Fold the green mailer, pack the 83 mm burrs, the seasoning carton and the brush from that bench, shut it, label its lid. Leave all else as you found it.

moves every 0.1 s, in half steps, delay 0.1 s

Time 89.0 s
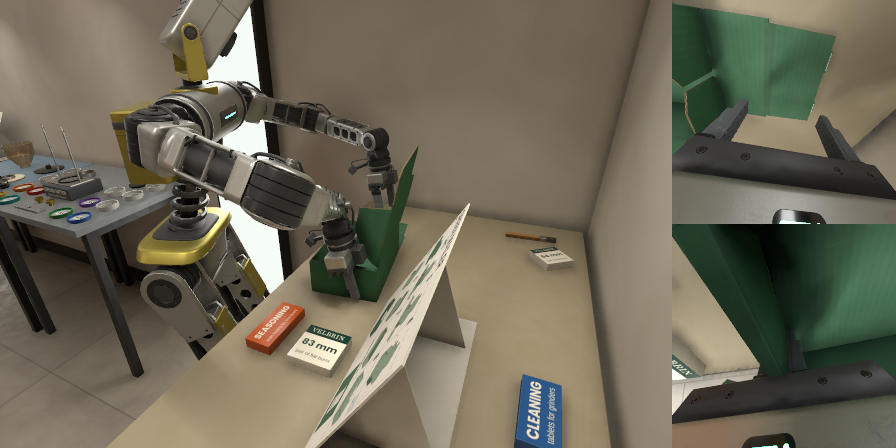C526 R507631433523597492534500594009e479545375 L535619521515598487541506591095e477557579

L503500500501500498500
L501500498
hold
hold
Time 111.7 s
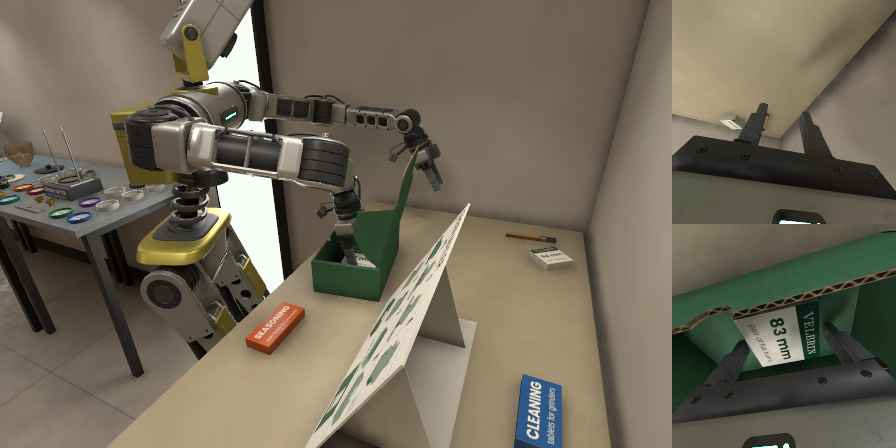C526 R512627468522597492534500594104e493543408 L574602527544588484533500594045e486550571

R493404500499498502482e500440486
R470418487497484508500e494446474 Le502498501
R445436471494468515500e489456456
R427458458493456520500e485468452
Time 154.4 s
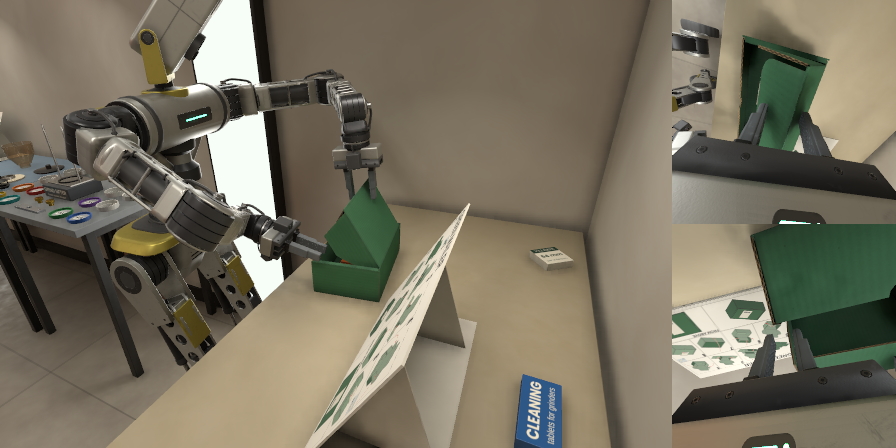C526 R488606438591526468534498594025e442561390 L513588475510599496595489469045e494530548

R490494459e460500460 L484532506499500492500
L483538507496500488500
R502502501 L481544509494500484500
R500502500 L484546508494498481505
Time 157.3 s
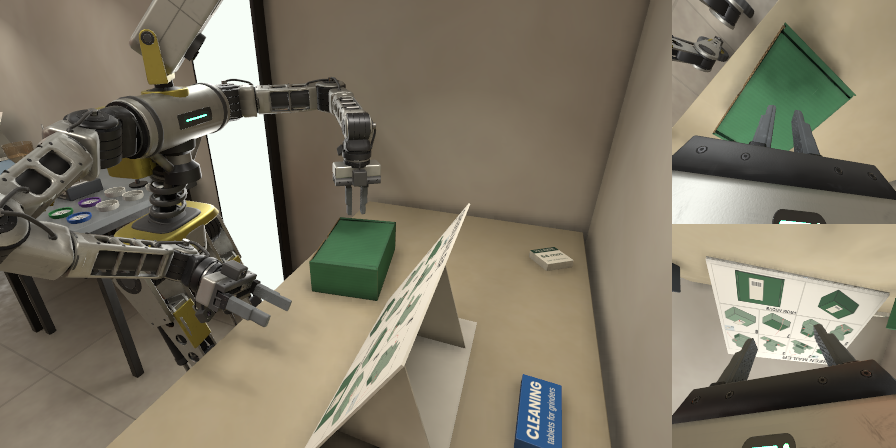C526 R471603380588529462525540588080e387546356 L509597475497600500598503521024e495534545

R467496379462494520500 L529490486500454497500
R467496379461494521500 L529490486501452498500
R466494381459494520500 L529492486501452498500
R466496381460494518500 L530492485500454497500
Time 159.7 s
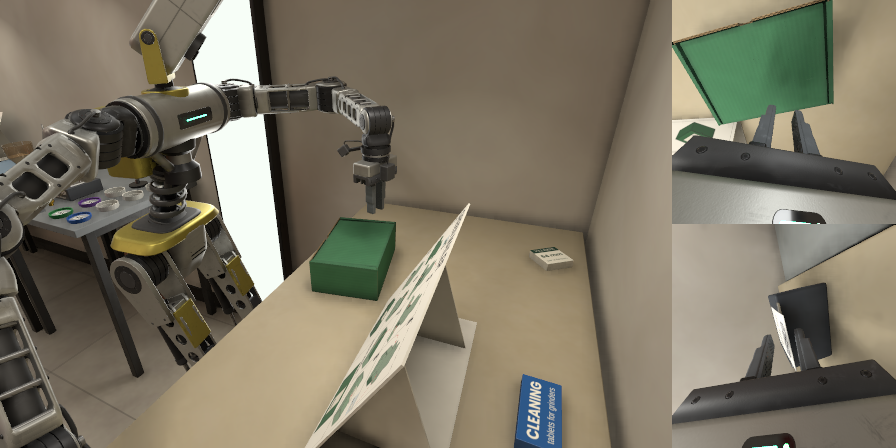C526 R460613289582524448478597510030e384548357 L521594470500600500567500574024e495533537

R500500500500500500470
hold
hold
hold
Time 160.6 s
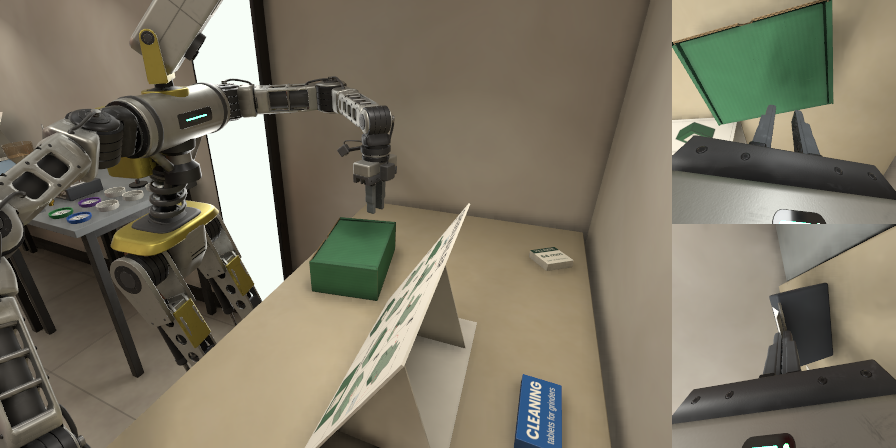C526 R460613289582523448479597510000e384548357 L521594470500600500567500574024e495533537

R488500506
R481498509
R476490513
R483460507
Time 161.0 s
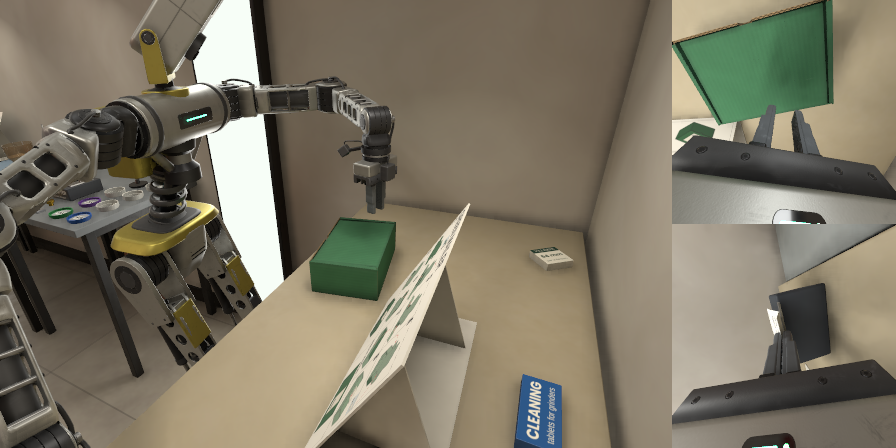C526 R457613290582524448478597510000e382547357 L521594470500600500567500574024e495533537

R493430507
R500424527
R512436552
R524462578500498497500
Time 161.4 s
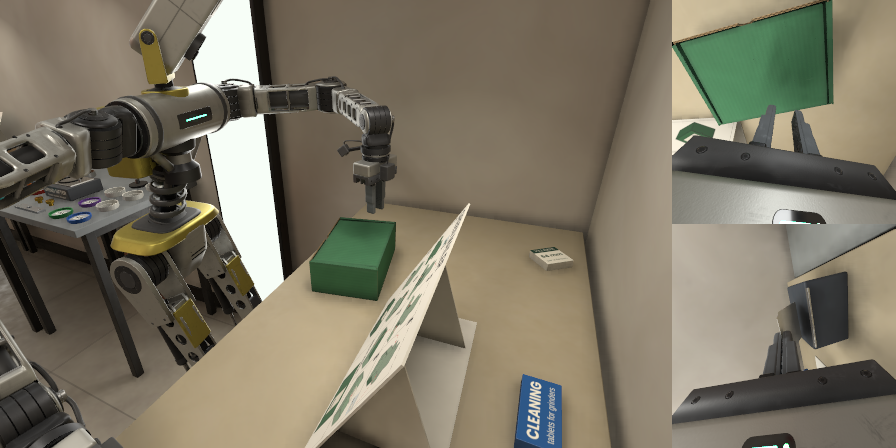C526 R456599295582524448478597511000e370539357 L521594470500600500567500574024e495533537

R534484595499496494500
R538494602
R538496605500496497500
R537496604500496497500
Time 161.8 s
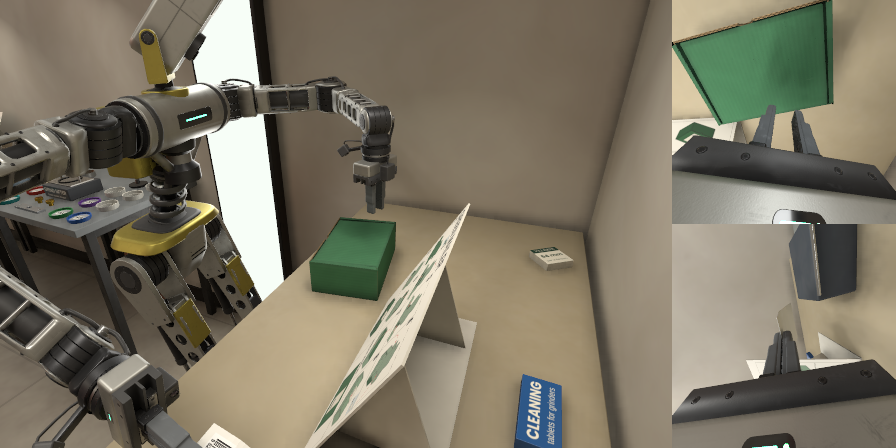C526 R463595316583522449481598510000e364537359 L521594470500600500567500574024e495533537

R538494602498498496500
R540496604500498497500
R538496605500496497500
R537496604
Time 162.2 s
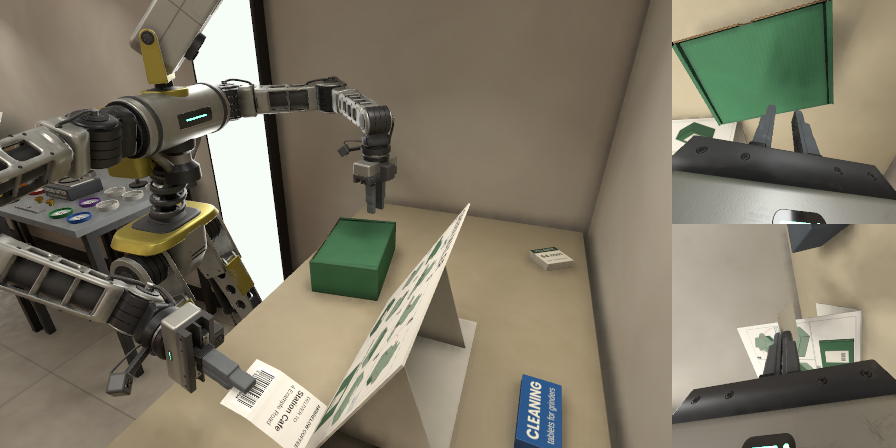C526 R472594339585520451483598509000e368538358 L521594470500600500567500574024e495533537

R535496603500496497500e555516492
R537496604500496497500e568518494
R537496604500496497500e573522497 Le500492500
R534500605500496500500e578528504
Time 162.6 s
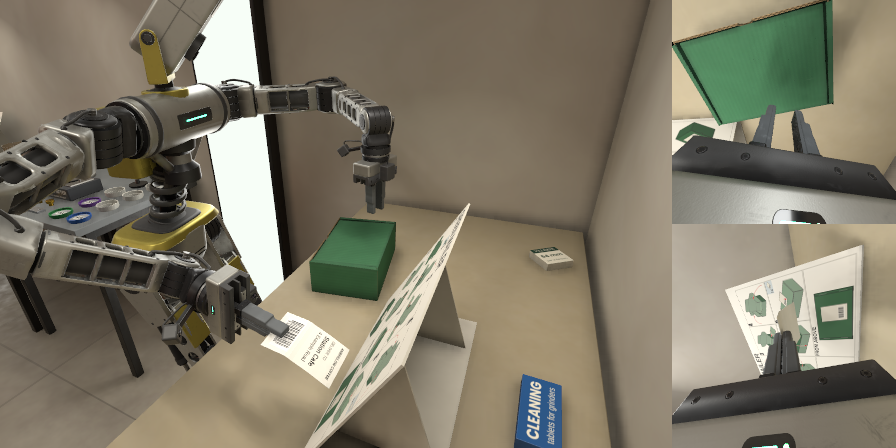C526 R479593362586518453484598508000e380542356 L521594470500600500567500574024e495533537

R534500605500496500500e585534511
R534500605500496500500e589534516
R533500606500496500500e592536526
R530500607500496500500e591540534
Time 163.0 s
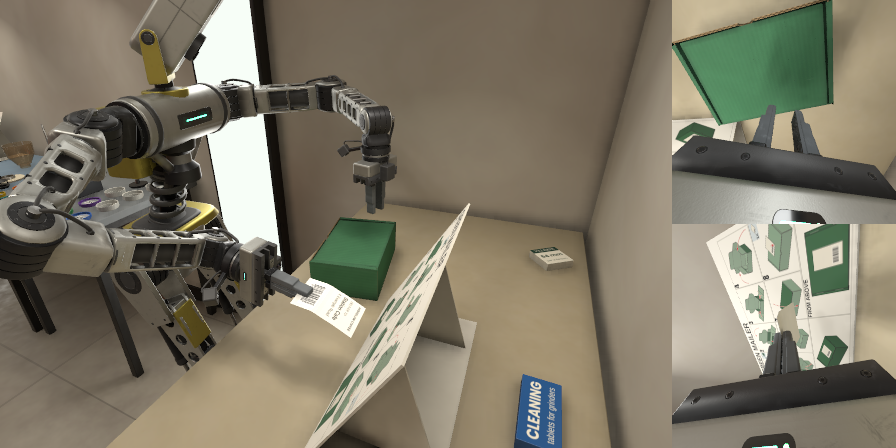C526 R487593386588518455484598508000e398549358 L521594470500600500567500574024e495533537

R529502606500496500500e589540543
R526502606500496500500e588540552
R525502608498496499500e584542561
R522504608e578542570
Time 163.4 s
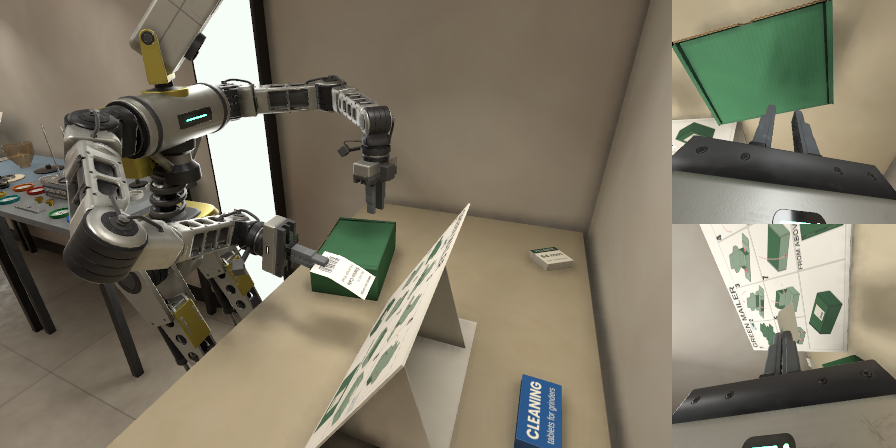C526 R493593410589518458484598507000e418558368 L521594470500600500567500574024e495533537

R519504609500498500500e571540577
R515506608500496500500e563538581
R512508608e557534586
R511508610e549532593
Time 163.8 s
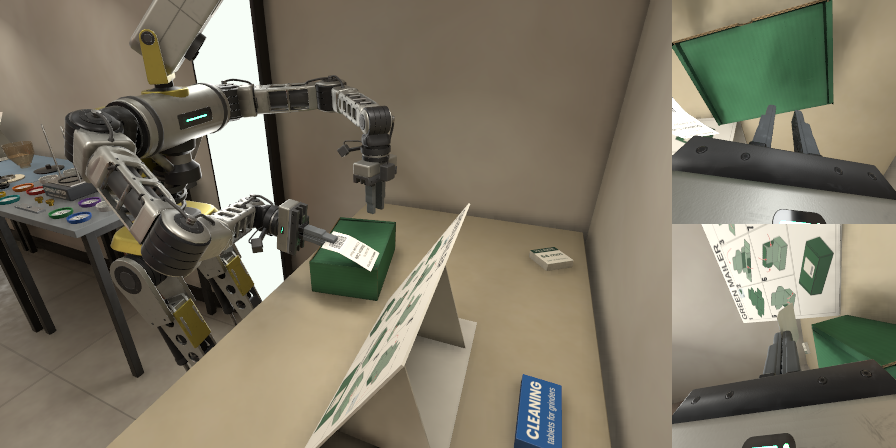C526 R497595434590517459484598506000e434567385 L521594470500600500567500574024e495533537

R511506610500496500500e540528596
R509508609499496502500e533526596
R509506602e525520593
R505504562
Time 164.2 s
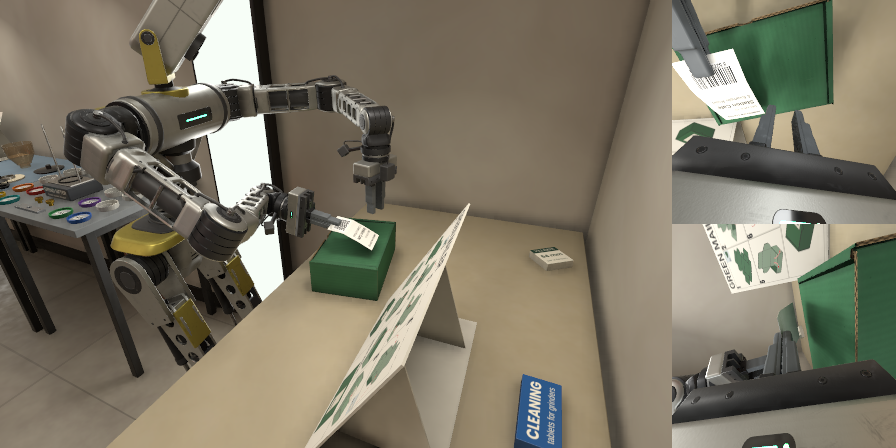C526 R499596458590517461483598505000e444574406 L521594470500600500567500574024e495533537

R501500520500498500500
hold
hold
hold
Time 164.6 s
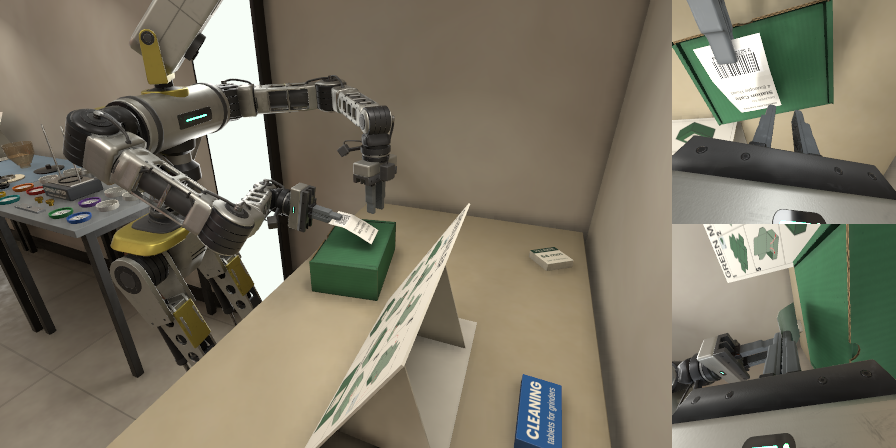C526 R499596464590517461483598505000e445575414 L521594470500600500567500574024e495533537

hold
R500520493 L493520475
R501538488500498500500 L487540452
R497540490 L485548445
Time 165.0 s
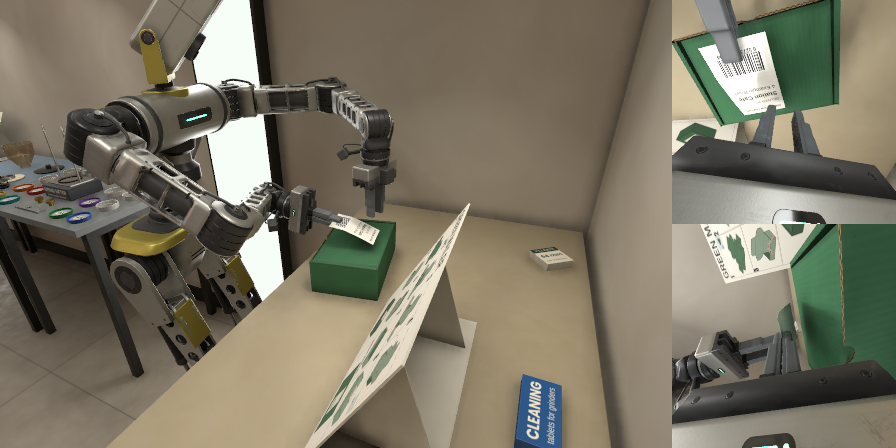C526 R499599463591518461483598505000e445576413 L520597466500600500567500574024e495533535

R493530500 L487546452500498500500
R490528503 L495546469
R490524503 L500544486
R493514503 L502540497
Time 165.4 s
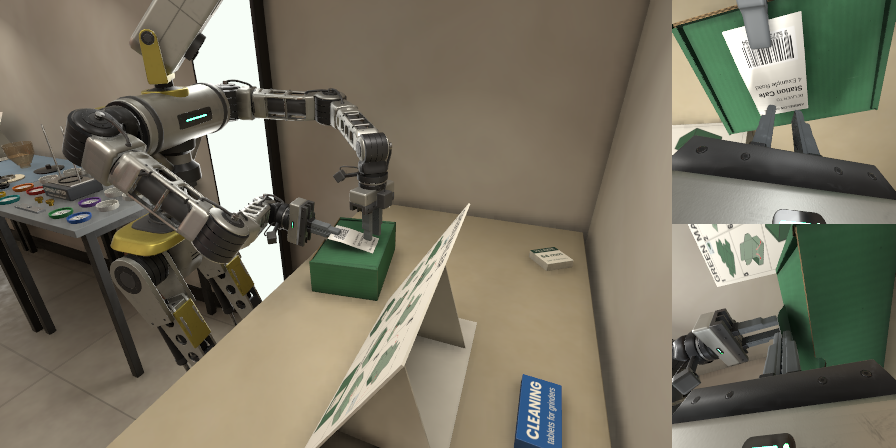C526 R498606462591517462483598505000e442579413 L518607458499600500566500575024e494540525

R499504502 L500530500
L500516500
R500500500500500500510
hold
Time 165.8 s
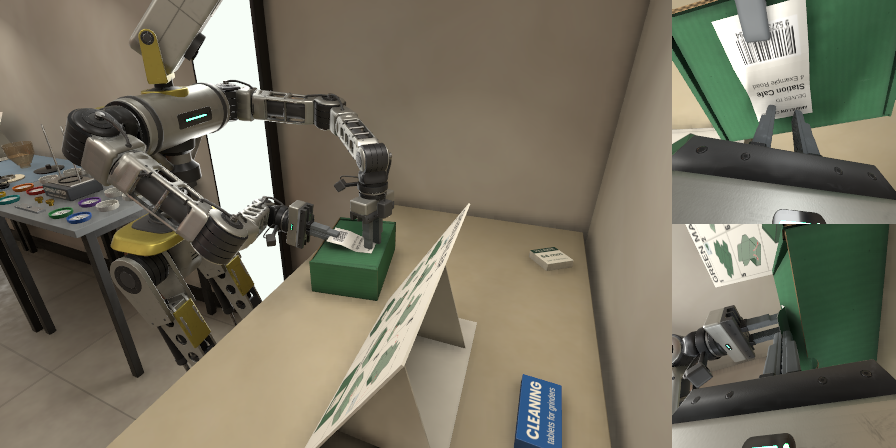C526 R497607462591517462483598505000e442580414 L518612457500600500566500575024e494543524

hold
hold
hold
hold
R497500500
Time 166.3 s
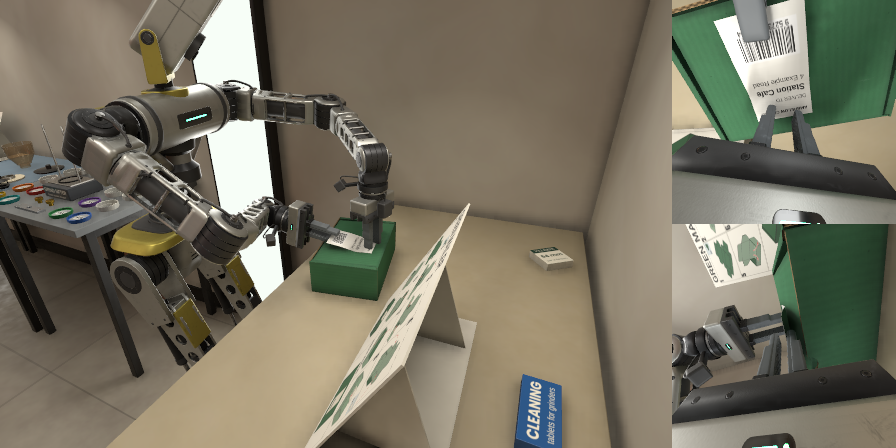C526 R497607462591517462483598505010e442580414 L518612457500600500566500575024e494543524

R481500506500496500500
R459498513502492501500
R449498518506488509500e473526486
R448504522508486516500e457540485
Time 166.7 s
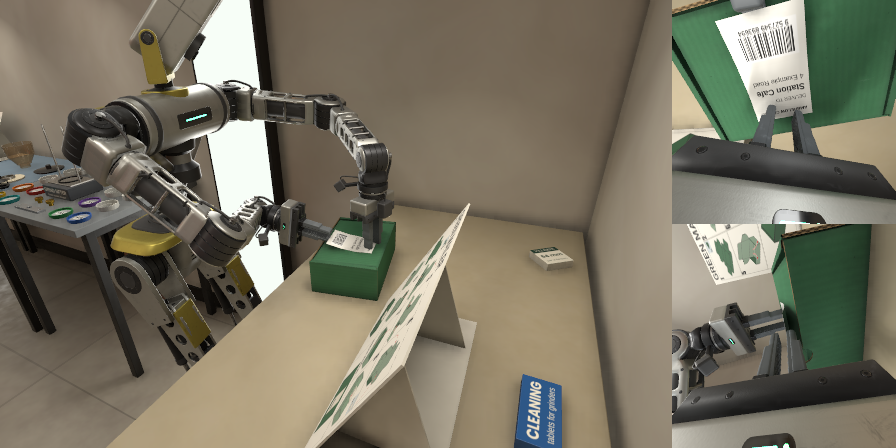C526 R491607465592519466482598505010e441581413 L518612457500600500566500575024e494543524

R468528514505492513500e450546492 L500508500
R489550505503496507500e458536500 L497508500
R508546499 L487508505
R518528495 L471510509500500500500e503496517
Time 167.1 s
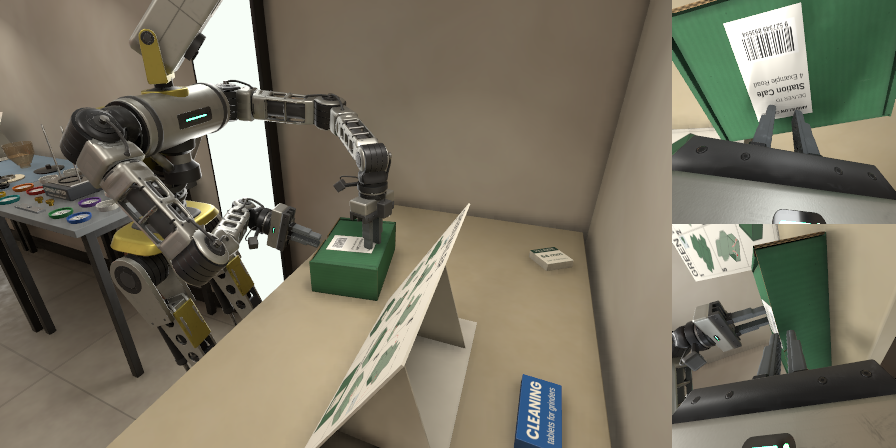C526 R485614467592528472473596508010e431589411 L518612457500600500566500575024e494543524

R513512495 L462510512e503494520
L459510513
L461510514
L459508513
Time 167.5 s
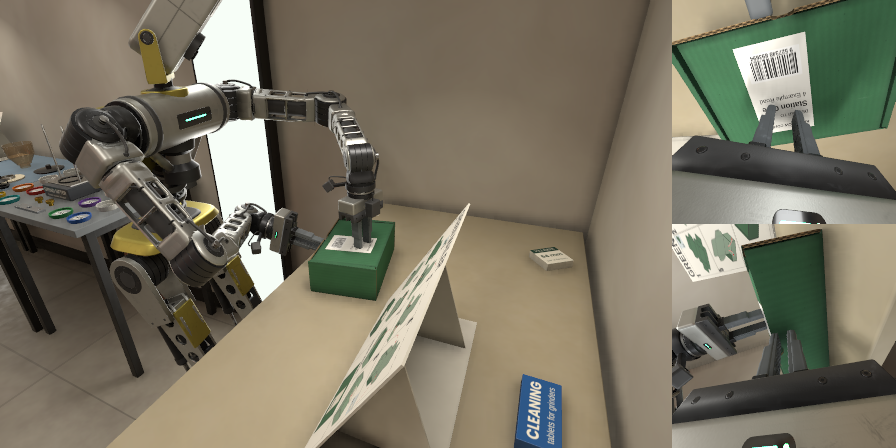C526 R486616467592526473475596508011e430590411 L511612459502600500567499575024e495541528

L458508515
L461508514
L462508512
L461508514
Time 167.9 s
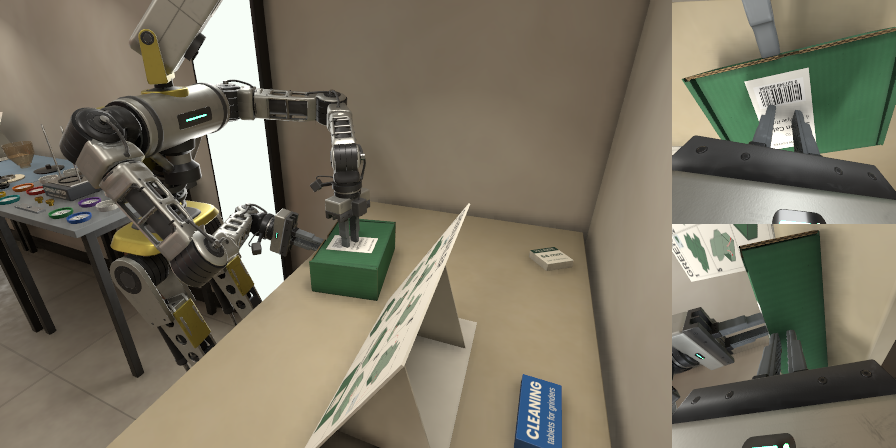C526 R487616467592527473474596508010e430590411 L503612462502600500567499575024e495541532

L459508513
L462508512
L476506510
L488506506
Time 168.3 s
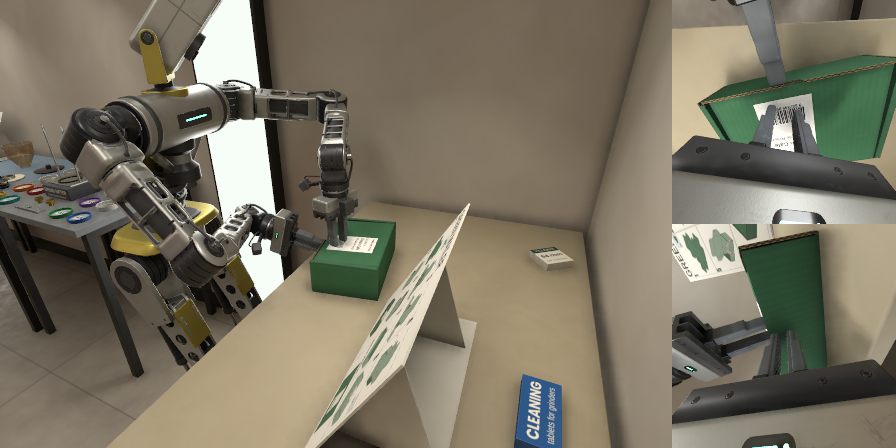C526 R487616467592527473474596508010e430590411 L496612464502600500567499575024e495541534

hold
hold
R489472495 L495466507e502476511
R475440490e484508484 L494426515500500503536e503456520
R475420487e465520483 L498410528e501452537
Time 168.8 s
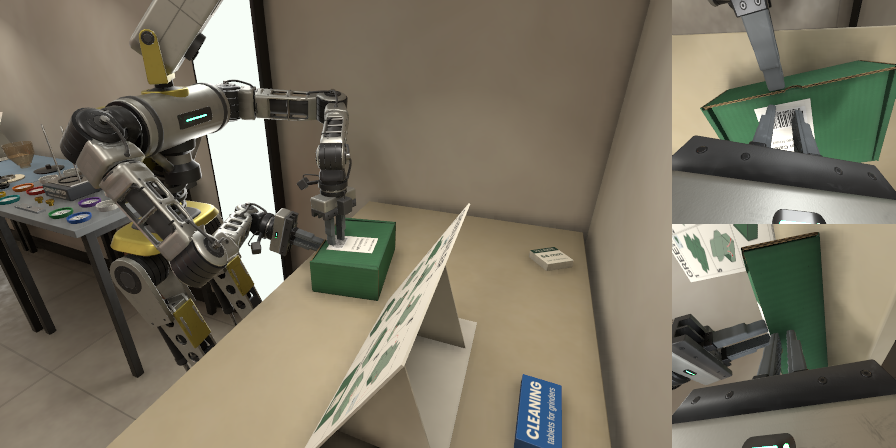C526 R486614466592527473474596508010e431590410 L495610465500600500567500575024e495540535

R481414482500500500540e462522488 L496418544e497458549
R486410478500500500540e463522496 L496422554e494460557
R489418478500502500540e465522505 L495430553e491466555
R493450485498502499517e480514508 L497458532
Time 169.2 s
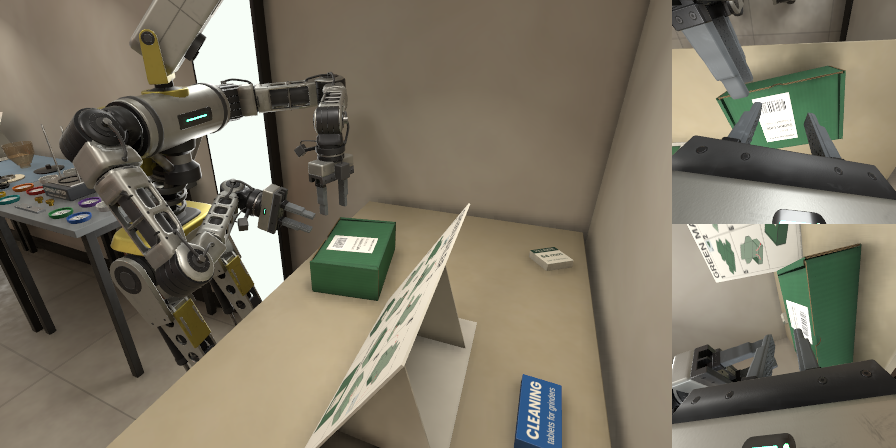C526 R481595463592528473473596508043e423594407 L495591473500600500566500575060e495530546

R498484496 L500488510
hold
hold
hold
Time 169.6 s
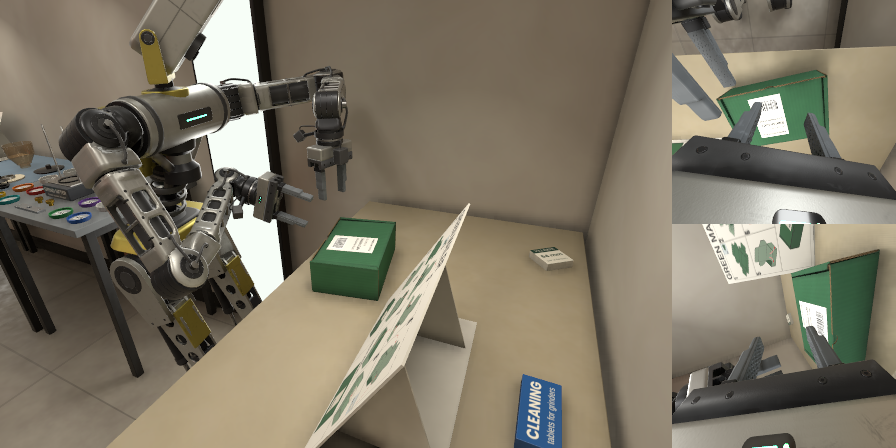C526 R480589461592528472473596508060e420596408 L494586477500600500567500575060e494527550

R500500500
hold
hold
hold
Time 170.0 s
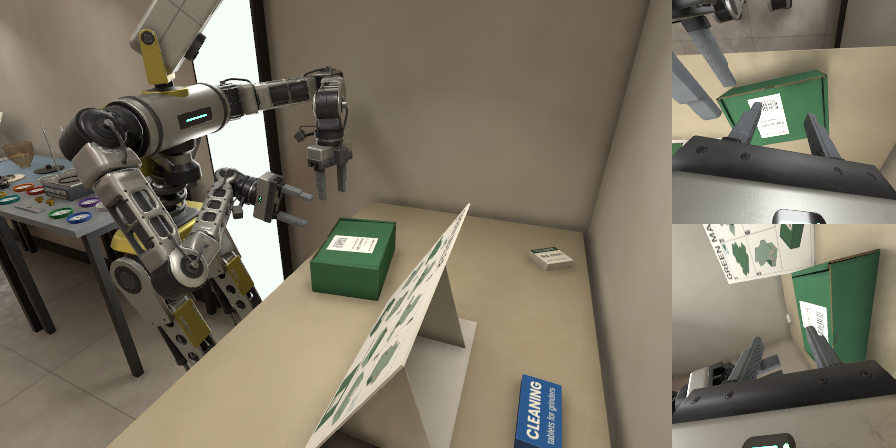C526 R480589461592528472473596508060e421596408 L494586477500600500567500575060e494527550

hold
hold
hold
hold
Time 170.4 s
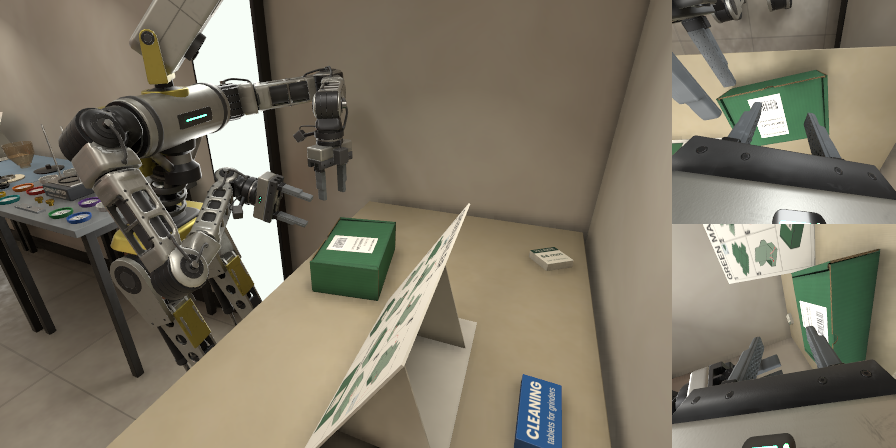C526 R480589461592528472473596508060e421596408 L494586477500600500566500575060e494527550

done
